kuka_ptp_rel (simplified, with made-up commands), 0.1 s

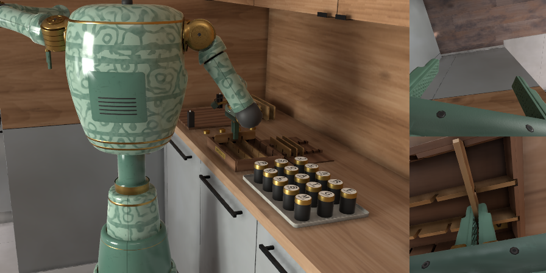R joints -10 33 2 118 80 -131 128, 289 -367 59, 0 -2 -100, 93 38 -1, 5. L joints 114 65 -115 103 130 -102 68, 426 368 303, 0 0 -100, 0 100 0, 110. Torso joints 524. Base. Camera -1687 -367 674, 95 6 -30, 7 -100 1

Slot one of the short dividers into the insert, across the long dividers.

R: PTP_REL {A1 -0.13, A2 -0.20, A3 0.07, A4 -0.42, A5 -0.69, A6 0.69, A7 -0.82}
R: GRIP(0.0)
L: PTP_REL {A1 0.01, A2 -0.07, A3 0.00, A4 0.01, A5 0.01, A6 0.00, A7 0.07}
